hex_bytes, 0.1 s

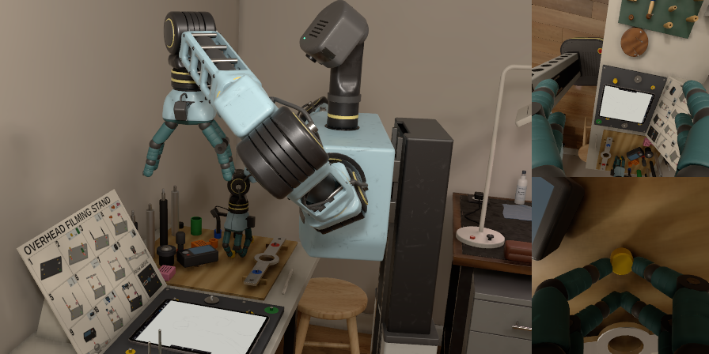R -57 792 1794, 0 100 0, 43 0 91, 14, tips 18 -13 130, 19 17 131, -19 5 126, -19 -5 127. L -116 308 1038, 0 100 0, -100 0 7, 112, tips 19 66 131, 19 -66 131, -19 -66 131, -19 66 131. Base. Camera 820, 1 29 96, 100 -4 0

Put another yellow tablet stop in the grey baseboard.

7D77AB7BE8017FB81CFFF80C7F781C80080A80C8007FF81B80080181C800800800800800800000800800800800800800800800800800800800800800800
